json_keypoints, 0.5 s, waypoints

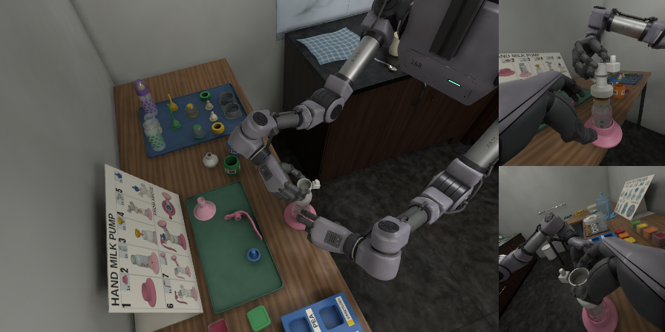R 551 -19 1009, -66 46 -59, 57 82 1, 34, tips 15 22 124, 23 70 125, 5 71 125, -12 63 121, -32 66 109. L 565 58 932, -21 -65 -73, -63 66 -40, 68, tips 15 -5 124, 24 -88 125, 5 -88 125, -11 -40 66, -27 -38 59. Base. Camera 911 308 1733, -30 -53 -79, -82 57 -7
{"right": {"points": [629.9, -74.4, 1080.4, 535.3, -41.3, 1009.2, 565.7, 3.0, 1009.7], "thumb": [14.9, 21.9, 124.1], "index": [22.5, 70.1, 125.4], "middle": [5.0, 71.1, 125.1], "ring": [-12.2, 63.4, 121.0], "little": [-32.0, 65.8, 109.3]}, "left": {"points": [590.6, 136.3, 1019.2, 537.1, 87.6, 913.9, 592.6, 29.3, 949.3], "thumb": [15.1, -5.2, 124.4], "index": [24.3, -88.2, 125.5], "middle": [5.0, -88.1, 125.3], "ring": [-11.3, -40.4, 66.0], "little": [-27.1, -37.7, 59.2]}, "base": [0.0, 0.0, 0.000]}

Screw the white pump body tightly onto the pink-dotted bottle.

{"right": {"points": [630.4, -74.5, 1080.7, 539.9, -35.2, 1009.5, 562.0, -3.1, 1009.9], "thumb": [18.9, 66.1, 104.2], "index": [20.6, 43.8, 116.0], "middle": [5.0, 56.1, 120.2], "ring": [-12.2, 58.3, 119.3], "little": [-34.0, 63.8, 108.9]}, "left": {"points": [645.4, 90.5, 969.8, 543.9, 44.8, 907.0, 605.4, -17.7, 914.6], "thumb": [14.8, -4.4, 124.2], "index": [24.5, -87.6, 125.5], "ring": [-11.3, -40.2, 66.4]}}
